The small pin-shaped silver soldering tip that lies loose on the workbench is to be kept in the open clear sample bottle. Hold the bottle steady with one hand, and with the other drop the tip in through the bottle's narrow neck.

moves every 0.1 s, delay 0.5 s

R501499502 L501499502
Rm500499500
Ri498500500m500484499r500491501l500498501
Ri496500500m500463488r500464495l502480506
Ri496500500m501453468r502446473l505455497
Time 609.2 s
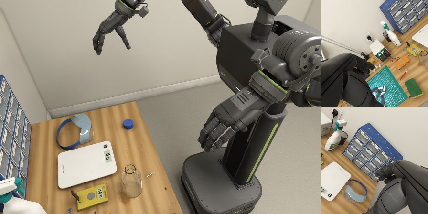C542 R461591421500600500406500466081t513490603i518589604m503590605r489590602l476588586e516556498 L533591330500600500594500534081t513510603i518411604m503410605r489410602l476412586e626572337

Ri497500500m502464463r502456456l506448473
Rm502484473l504466460
Rm501496488
Rm500498494l500500488
Rm500499496r500500498l501500497
Rm500500497r500500498l501500498 L498506502502499502500
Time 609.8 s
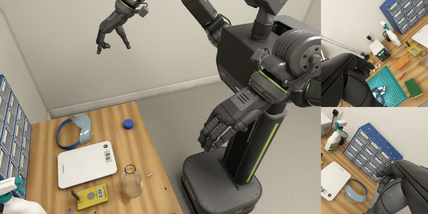C542 R461591421500600500406500466063t513490603i514589604m504541578r491537578l481543583e516556498 L533591330500600500594500534081t513510603i518411604m503410605r489410602l476412586e626572337

L493516504505496505500e502506497
Rr500500498l500500499 L488528506510494509500e504515492
Rl500500499 L484538508513491512500
L482544509515490514500
R501500501l500501499 L480548510516490514500
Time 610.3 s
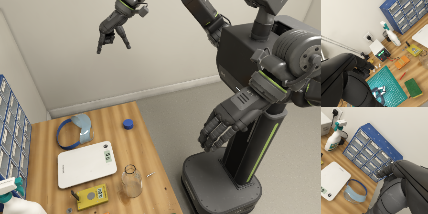C542 R461591421500600500406500466061t513489603i513589604m505536563r491533558l483532551e516556498 L532592330499600501594500534081t513510603i518411604m503410605r489410602l476412586e626572337

Rr500501499 L479549511517490515500
L479550512517489515500
L479550512517489515500
L479550512517489516500
L479551512517490516500
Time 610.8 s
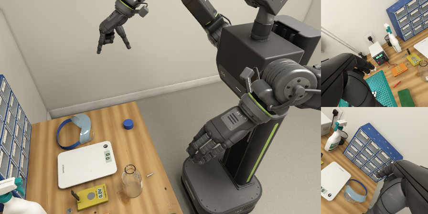C542 R461591421500600500406500466061t513489603i513589604m505537563r491533557l482532550e516556498 L526606333484597516589507545081t513510603i518411604m503410605r489410602l476412586e628581332

L479551512517489516500
L479551512517489515500
L479551513517489515500
L479551513517490515500
L479551513517490515500e487561498
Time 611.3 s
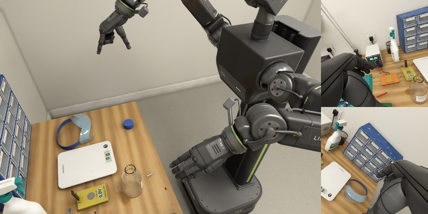C542 R461591421500600500406500466061t513489603i513589604m505537563r491534556l482533550e516556498 L515628337459584535578513561081t513510603i518411604m503410605r489410602l476412586e627597327

L480551513517489515500e486575505
L479552513517489515500e487588514
L480552512517488515500e490595525
L480552512517488516500
L481550512516489515500
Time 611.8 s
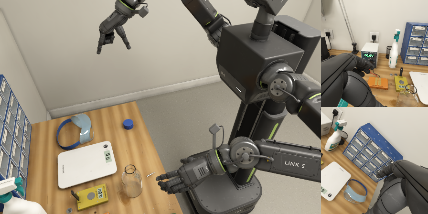C542 R461591421500600500406500466061t513489603i513589604m505537563r491534556l482533550e516556498 L506646342440566544567512573081t513510603i518411604m503410605r489410602l476412586e622615324

L482547511515490514500
L484542510512491511500
L486536510509493507500
L490526508505496504500
L494515505503498502500
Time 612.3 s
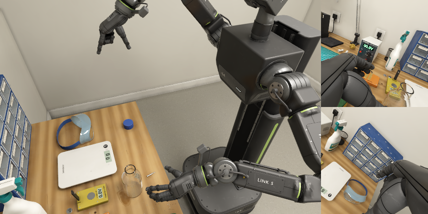C542 R461591421500600500406500466061t513489603i513589604m505537563r491534556l482533550e516556498 L497665346422541547553506584081t513510603i518411604m503410605r489410602l476412586e618651334

hold
hold
hold
hold
hold
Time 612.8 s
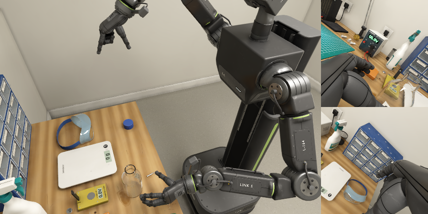C542 R461591421500600500406500466061t513489603i513589604m505537563r491534556l482533550e516556498 L491679349414526544546500589081t513510603i518411604m503410605r489410602l476412586e615671350

hold
L501497502
hold
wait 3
L490502506
L479505511
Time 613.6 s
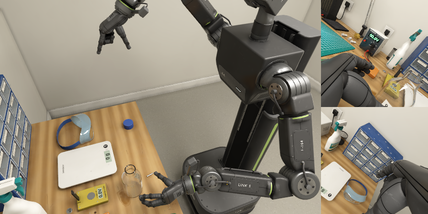C542 R461591421500600500406500466061t513489603i513589604m505537563r491534556l482533550e516556498 L491679349414526544546500589081t513510603i518411604m503410605r489410602l476412586e614671350

L469508517
L465510519e464513515
L468509518e466511515
L474507515e472508513
L483504510e481505509
Le489502504
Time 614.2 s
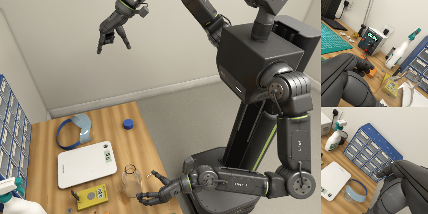C542 R461591421500600500406500466061t513489603i513589604m505537563r491534556l482533550e516556498 L485680353414526544546500589081t513510603i518411604m503410605r489410602l476412586e609674352

hold
hold
L501499501
hold
Lt500496501i500505501m500505500r500505500l500503502
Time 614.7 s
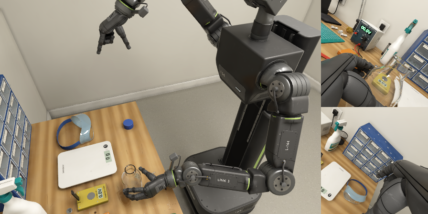C542 R461591421500600500406500466061t513489603i513589604m505537563r491534556l482533550e516556498 L476683357414526544546500589081t513510603i518411604m503410605r489410602l476412586e599677357

hold
Li500506501m500505500r500505500l500503502
Lt500494500i500505500m500505500r500505500l500504502
Lt500494500i500505500m500505500r500505500
Lt500495500i500504500m500505500r500505500l500503502
Lt500495500i500499500m500505500r500505500
Lt500494500i500499500m500505500r500505500l501503501
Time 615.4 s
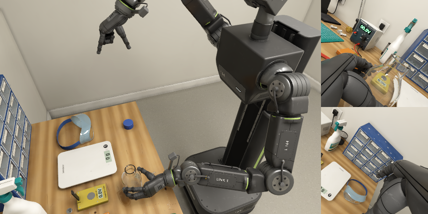C542 R461591421500600500406500466061t513489603i513589604m505537563r491534556l482533550e516556498 L476683357414526544546500589078t513507604i518416605m503415605r490415602l476415587e599677357

Lt500498500i500501500m500501500r500505500l501505502
Lt500492501i500505500m500502500
Lt500486501i500508501m500503500r500501500
Lt501482501i500508501m500504500r500502500
hold
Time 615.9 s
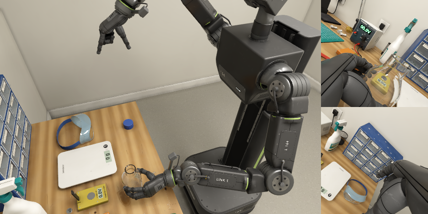C542 R461591421500600500406500466061t513489603i513589604m505537563r491534556l482533550e516556498 L476683357414526544546500589067t513500604i518419605m503421605r490423602l477422591e599677357

Li500508500m500505500l500501500
Lt500484500
hold
hold
R504509495500495500500t500503501i500498501 L501493499
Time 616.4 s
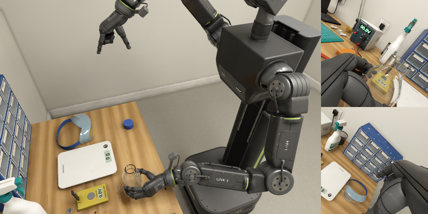C542 R461591421500600500406500466061t513489603i513589604m505537563r491534556l482533550e516556498 L476683357414526544546500589065t513499605i518422606m503421605r489423602l477424591e599677357

R508520488500490500500t500508501i500492501 L502487495
R513532480500484500500t500510498i500489497 L503483485
R516540475500480500500t500511492i500488491 L504484475
R517544472499477500500t500511488i500492489e484517495 L506489466
R518547471499476500500t500510488i500492488e483519492 L507494461
R518547470499475500500t501512493i501490494e483520490 L507496462t503485500i499508501r500503500
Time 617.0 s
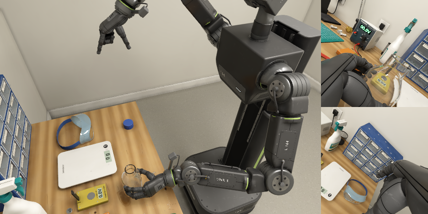C542 R462593420500600500407500463056t513492604i513586605m505537563r491534556l482533550e515557498 L476682357414526544545500589065t512499605i518422605m503421605r489423602l477425591e599676356

R519548470499475500500t501511497i501489497 L506497466
R519548470499475500500t501510499i501490499 L504498478
R519548471499476500500t500508500i500495500 L503499488
R518548471500476500500t500504500i500499500
R518549472500476500500t500500499i501495498m500500499r500500499e483533479 L501498500
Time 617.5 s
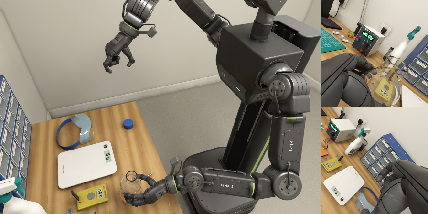C542 R468610409500600501422500437029t513510592i513568592m505537563r491534556l482533550e509563496 L478678344414526544546500589063t511497605i518422605m503422605r489424602l477425591e601670347

R517550473499476500500t500495500i501497500m500499500r500500499e483536478
R517551474499475500500t500501500i500498500m500499500r501500500e484539478
R515551475499475500500t500505499i500496499m500500499r500500499e485543478
R515552476499476500500t501515495i502488494m500500498r500500498l500500498e487545477
R514553478499476500500t500501499i500500501m500501500r499500500l500500501
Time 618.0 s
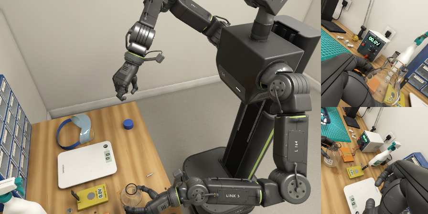C542 R475630396500600501448500415014t514521591i514559591m505537562r491534556l482533550e502574489 L479678338414526544546500589063t512497605i517422606m503422605r489425602l477425591e602667344

R513554480499476500500t500498501i499505502r500500501l500500501
R512555481499476500500
R511556483500476500500m500500501
R511556484500476500500i500501500
R511555485500476500500e508556474
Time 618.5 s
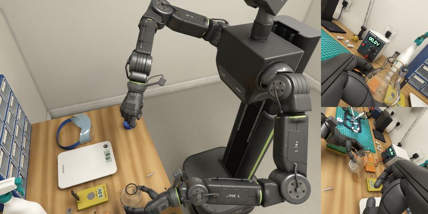C542 R481651386500600501479500402002t514528588i516549588m505536561r492534554l482533549e497590481 L479678338414526544546500589063t512497605i517422606m503422605r489425602l477425591e602667344

R510552486499477500500e512550473
R509548487499479500500e516546472
R508541489499484501500e517542477
R507534491499490501500e515535479
R505522495e511525488
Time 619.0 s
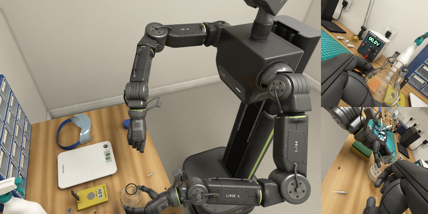C542 R485673378500600501512501401011t514523590i514557591m505537562r492534555l482533550e496612472 L479678338414526544545500589063t512497605i517422606m503422605r489425602l477425591e602667344

Re506513493
hold
hold
R501499502500500500500
hold
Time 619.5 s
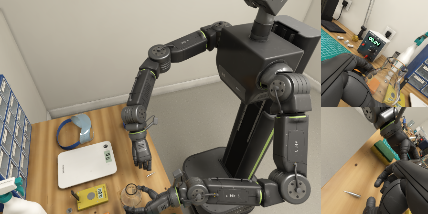C542 R487688373500600500532500405011t514523590i514557591m505537562r492534555l482533550e501628463 L479678338414526544546500589063t512497605i517422606m503422605r489425602l477425591e602667344

hold
hold
hold
R501498503 L501499502
R502498503
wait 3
R503507499
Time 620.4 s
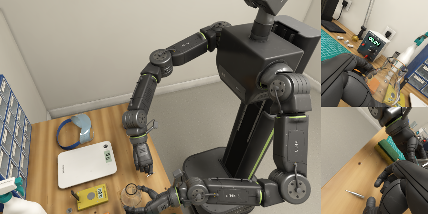C542 R488690373500600500533500405011t514523590i514557591m505537562r492534555l482533550e502629463 L479678338414526544546500589063t512497605i517422606m503422605r489425602l477425591e602667344

R506515498e508517494
R507522497
R507525498
R505524499
R504521500
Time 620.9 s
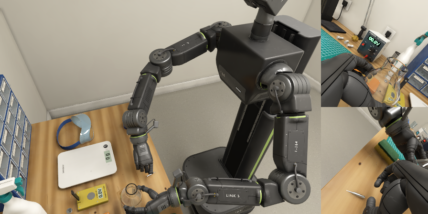C542 R488691373500600500533500405011t514523590i514557591m505537562r492534555l482533550e502629463 L479678338414526544546500589063t512497605i517422606m503422605r489425602l477425591e602667344

R502517501
R502513501
hold
R501503501
R501502502
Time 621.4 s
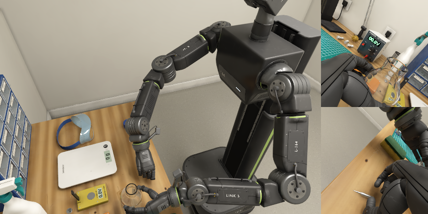C542 R490700372500600500533500405011t514523590i514557591m505537562r492534555l482533550e505636460 L479678338414526544546500589063t512497605i517422606m503422605r489425602l477425591e602667344

hold
Ri500500501
Rt501499501
Rt500504500i500496501
hold
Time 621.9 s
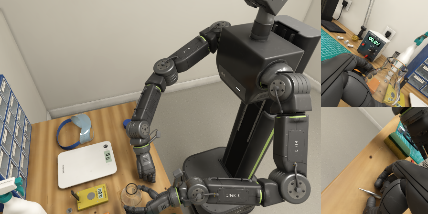C542 R490702372500600500532500405011t514523590i515556591m505537562r492534555l482533550e507638459 L479678338414526544546500589063t512497605i517422606m503422605r489425602l477425591e602667344

Ri500496501
Rt500503500i500496501
Ri500496501
Ri500496501
Rt500502501i500496501
Rt500502501i500496501
Rt500503500i500496501
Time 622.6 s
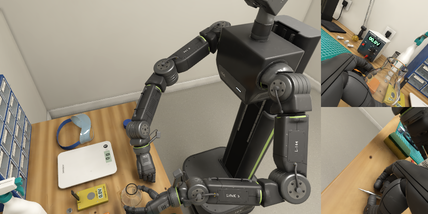C542 R490702372500600500532500405004t514527590i515551591m505537562r492534555l482533550e507638459 L479678338414526544546500589063t512497605i517422606m503422605r489425602l477425591e602667344

Rt500504500i500496500
Ri500496500
Rt500504500
Rt501500500i500499500
Rt501502498i501497498m500500498r500500498l500500498
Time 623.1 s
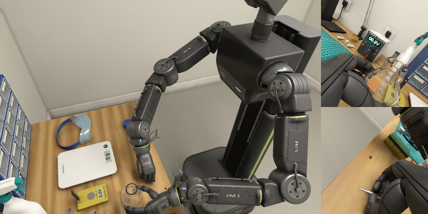C542 R490702372500600500532500405000t514530590i516546591m505537562r492534555l482533550e507638459 L479678338414526544546500589063t512497605i517422606m503422605r489425602l477425591e602667344

Rt501502498m500500497
Rt501503499r500500497l501500498
Rt500503499m500500497l501500498
Rm500500497r500500498
hold
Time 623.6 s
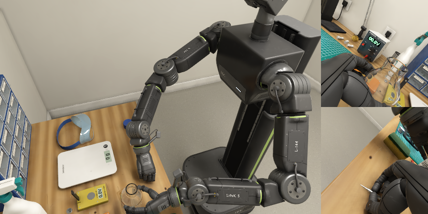C542 R490702372500600500532500405000t514532590i516545591m505537562r492534555l482533550e507638459 L479678338414526544546500589063t512497605i517422606m503422605r489425602l477425591e602667344

Rm500500497r500500498l500500498
R501500503
R501494503
R501486503500499501500m500501498r500501498l500501499
R501476502498499504500
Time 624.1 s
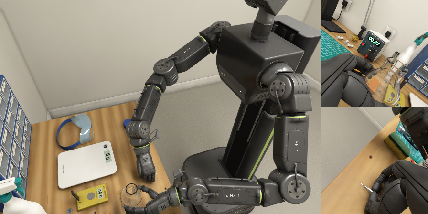C542 R490702372500600500532500405000t515532590i516545590m505537557r492534552l483533547e507638459 L479678338414526544546500589063t512497605i517422606m503422605r489425602l477425591e602667344

R502468502496498508500 L501498502
R503463502494498513500e483482522
R504459503492497517500e481475524
R504456503491496520500i500496498r499501499l500500499
R504454503490496521500
R505454503489496521500
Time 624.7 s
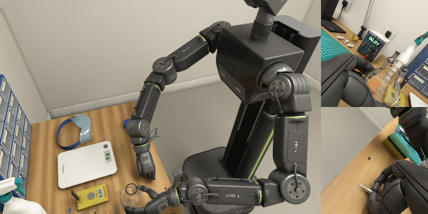C542 R490698372498600499533500406000t515532590i516545591m505538554r492534549l482534545e504635462 L479678338414526544546500589063t512497605i517422606m503422605r489425602l477425591e602667344

R505454503489496521500
R505455503489495522500
R503455503490495522500
R501455500489495522500
R497456497489496522500 L501499502
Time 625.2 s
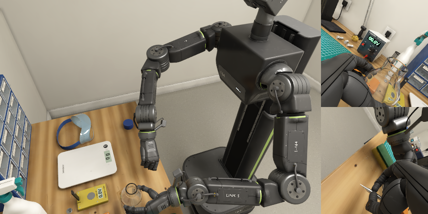C542 R490682372474596488537498407000t515532590i516545591m505538554r491535548l482534544e497623472 L479678338414526544546500589063t512497605i517422606m503422605r489425602l477425591e602667344

R492462491489496522500 L500499509
R484469485489496523500 L499499517
R478482479489496523500 L497498527
R474495476490496522500 L496498534e494514517
R473504475490496521500 L495500537e493515519
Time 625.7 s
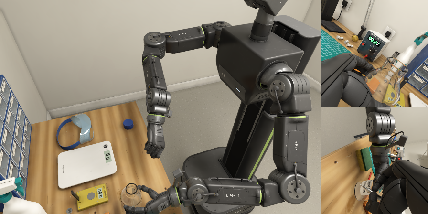C542 R490662371446579470544497410000t515532590i516544591m505538554r491535548l482534544e494614478 L479678338414526544546500589063t512497605i517422606m503422605r489425602l477425591e602667344

R475510476491497519500 L495501538e493516521
R479512480492498516500 L496506532e494515521
R483513484494498512500 L498510526e495514520
R489510491 L499512516e497510515
R495506496498499504500 L500512510e498507511
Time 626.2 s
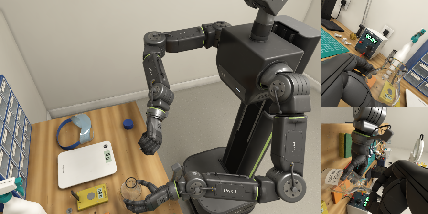C542 R482654364429557459549498413000t515532590i516544591m505538554r491535548l482534544e495618475 L478678346414526544545500589063t512497605i517422606m503422605r489425602l477425591e601672350

L500509505
L501507503t500486500m500505500
hold
Lt496487499i499510500
hold
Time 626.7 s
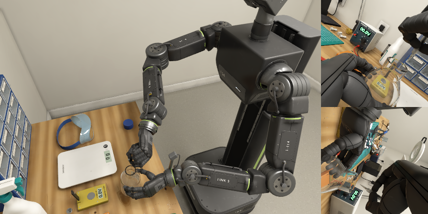C542 R474658356422540452552500415000t515532590i516544591m505538554r491535548l482534544e498627470 L476681357414526544545500589063t513497605i518422606m503422605r489425602l477425591e599677357

hold
R498505502
R495511503
R495516504 Lt494487500i498510501m500505500r500503501
R496516503
R498512502
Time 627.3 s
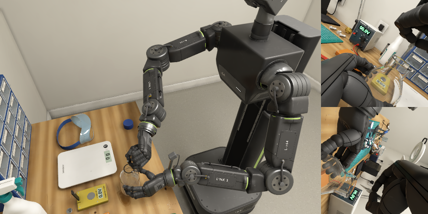C542 R474658356422539452553500415000t515532590i516544591m505538554r491535548l482534544e498627470 L476682357414526544546501589063t516497605i519421605m504422605r490425602l477425591e599677357

R500507501
Lr500501500
hold
hold
hold
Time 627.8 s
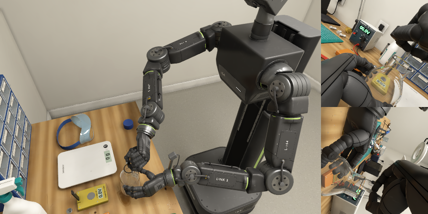C542 R472664357422539452553500415000t515532590i516544591m505538554r491535548l482534544e499631470 L476682357414526544546500589063t515497605i519421606m504422605r490425603l477425591e599677357

hold
hold
R500499501
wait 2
Rt500501500i501498499
Rt500501500i500499500
Rt500499500i500501500
Rt500498500i499502500
Rt500497500i500503500 Lt494487499i497510500r501502500
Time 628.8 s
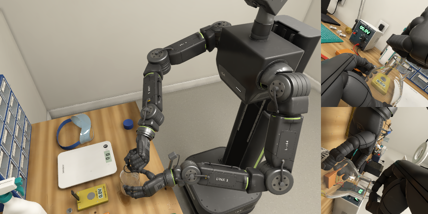C542 R472664357422539452553500415000t515532590i516544591m505538554r491535548l482534544e499632470 L476682357414526544546500589063t515497605i519421606m504422605r490424602l477425591e599677357

Rt500495500i499506500m500500501r500500501l500500501
Rt500495500i499507500m500498503
Rt500497500m500499506r501498503l501498503
Rm500499506r500499505l501499504
Rm500500505
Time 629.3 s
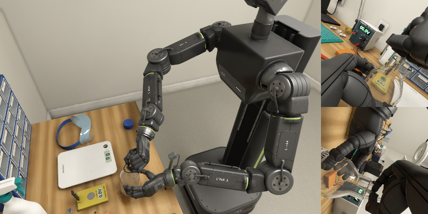C542 R472664357422539452553500415000t514530590i516546591m505538554r491535548l482534544e499632470 L476682357414526544546500589063t514497605i519421606m504422605r490424602l477425591e599677357

Rr500500503l500500503 Lt496485499i499511500m500506500l500502500
Rr500500502
Rr500500502
Rm500500501l500500501
hold
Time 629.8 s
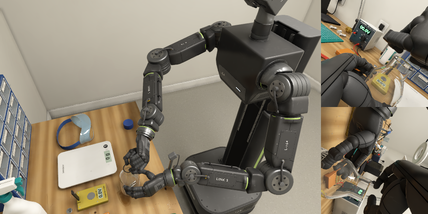C542 R472664357422539452553500415006t514526590i515553591m505536561r491534554l482533548e499632470 L476683357414526544546500589062t513497605i517422605m504422605r491424602l477426591e599677357

hold
R501494502t499493500i499506500 Lt498493500i500505501m500503500r500501500
R502488503t499489501i499511500 Lt500501500i500501500m500501500r500501500
R503482506t498484502i498516501 Li500499500m500499500r500499500l500499500
R505478509t499484507i499517507 Lt500502500i500498500m500498500r500498500
R507476514t499487507i499511507 Lt500502500i500497500m500497500r500497500
R510476519i500507505 Lt500503500i500497500m500497500r500496500l501498500
R514479526t500496502 Lt500509500i500493500m499492500r500492500l500491497
